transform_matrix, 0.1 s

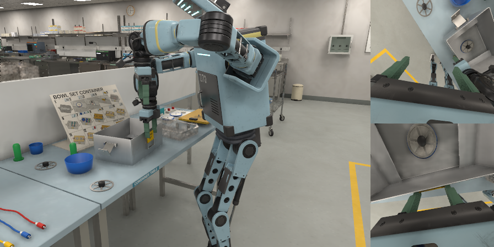R 381 54 107, -3 -5 -100, -61 -79 6, 59. L 432 218 304, 0 0 -100, 0 -100 0, 110. Base. Camera 577 1258 510, -28 -92 -28, -96 29 1
right matrix: 0.792 -0.609 -0.034 0.381 -0.610 -0.791 -0.046 0.054 0.001 0.057 -0.998 0.107; gripper: 0.059
left matrix: 1.000 0.001 0.000 0.432 0.001 -1.000 0.000 0.218 0.000 0.000 -1.000 0.304; gripper: 0.110
base: 0.000 0.000 0.000

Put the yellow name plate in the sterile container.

right matrix: 0.792 -0.609 -0.030 0.382 -0.610 -0.791 -0.043 0.055 0.002 0.053 -0.999 0.107; gripper: 0.049
